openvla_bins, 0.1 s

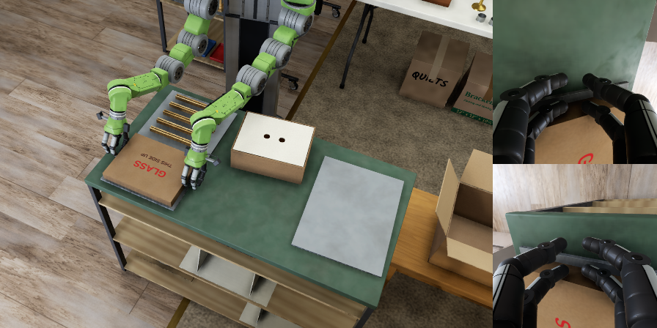R -513 -53 1842, -21 84 50, 38 -40 83, 16, tips 19 -16 146, 18 16 146, -18 15 146, -18 -15 146. L -200 71 1760, -20 84 50, -37 40 -84, 16, tips 18 16 147, 18 -16 147, -18 -16 146, -18 16 147. Base. Camera 1482, 3 -61 -79

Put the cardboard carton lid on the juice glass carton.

128 128 128 128 128 128 33 128 128 128 128 128 128 128 128 128 128 128 128 128 128 128 128 128 128 32 128 128 128 128 128 128 128 128 129 128 128 128 128 128 128
